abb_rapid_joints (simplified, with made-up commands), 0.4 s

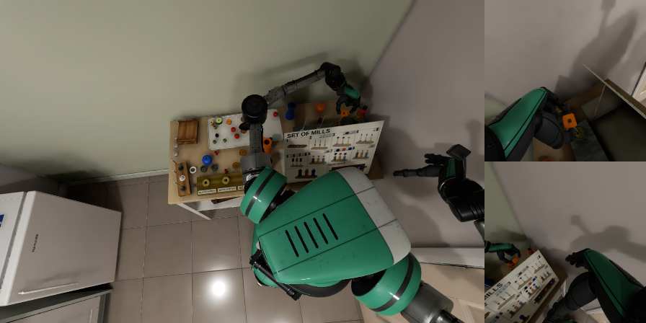R joints 23 133 38 129 130 -65 99, 328 -108 439, 16 52 -84, 87 -47 -13, 96, tips 15 -12 123, 21 106 124, 4 106 125, -13 107 122, -28 104 102. L joints 106 44 -98 75 126 -63 -23, 572 141 203, -22 -18 -96, -62 78 0, 22, tips 15 -21 124, 15 -73 125, 6 -43 74, -10 -40 66, -21 -39 59. Torso joints 276. Base. Camera -104 110 1070, 24 28 -93, 59 -80 -9
T_ROB_R: MoveAbsJ [23.2,133.4,38.0,129.4,130.2,-64.8,99.0], v10, fine, tool0;
T_ROB_R: g_MoveTo 96.0;
T_ROB_R: Set_thumb [15.0,-12.0,123.1];
T_ROB_R: Set_index [21.1,105.6,124.2];
T_ROB_R: Set_middle [4.0,106.3,125.3];
T_ROB_R: Set_ring [-12.5,106.7,121.6];
T_ROB_R: Set_little [-28.2,104.4,102.2];
T_ROB_L: MoveAbsJ [105.8,44.3,-98.0,74.7,126.5,-62.8,-22.6], v10, fine, tool0;
T_ROB_L: g_MoveTo 22.2;
T_ROB_L: Set_thumb [14.6,-21.0,123.8];
T_ROB_L: Set_index [15.0,-73.1,125.2];
T_ROB_L: Set_middle [6.5,-43.2,73.7];
T_ROB_L: Set_ring [-9.6,-40.0,65.7];
T_ROB_L: Set_little [-21.0,-39.3,59.3];
Set_torso [275.8];
Set_base [0.0,0.0,0.0];

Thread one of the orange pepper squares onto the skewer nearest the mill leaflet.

T_ROB_R: Set_thumb [14.9,-12.0,123.1];
T_ROB_L: MoveAbsJ [106.7,44.2,-97.4,74.2,126.4,-64.3,-22.0], v40, fine, tool0;
T_ROB_L: g_MoveTo 3.5;
T_ROB_L: Set_thumb [14.6,-32.2,124.9];
T_ROB_L: Set_index [15.0,-60.2,125.4];
T_ROB_L: Set_middle [6.4,-43.3,73.9];
T_ROB_L: Set_little [-20.7,-39.3,59.3];
